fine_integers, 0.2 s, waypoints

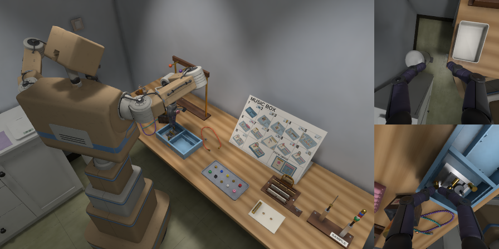R 346 -271 59, 0 0 -100, -100 -6 0, 4, tips 0 -11 146, 0 10 146. L 481 303 153, 32 1 -95, -27 -96 -10, 44, tips 0 30 146, 0 -30 146. Base. Camera -650 -705 1069, 69 24 -69, 29 -96 -4
34567,-27129,5892,-22866,21498,24,367,0,-1074,14587,0,954,14628,48069,30251,15263,-30093,4484,-4927,4366,0,2999,14569,0,-3027,14636,0,0,0

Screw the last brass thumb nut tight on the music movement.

34547,-27182,5859,-27724,14730,51,362,0,-1077,14583,0,966,14624,48079,30240,15257,-30087,4487,-4928,4350,0,3007,14567,0,-3001,14635,6,20,2
